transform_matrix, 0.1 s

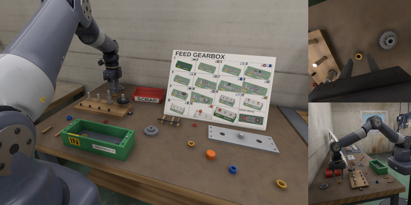R 670 145 40, 1 0 -100, 100 1 1, 43. Base. Camera -19 -273 394, 85 24 -48, 28 -96 2
matrix: -0.010 1.000 0.005 0.670 1.000 0.010 0.000 0.145 0.000 0.005 -1.000 0.040; gripper: 0.043
base: 0.000 0.000 0.000

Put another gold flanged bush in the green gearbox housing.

matrix: -0.010 1.000 0.005 0.668 1.000 0.010 0.000 0.144 0.000 0.005 -1.000 0.033
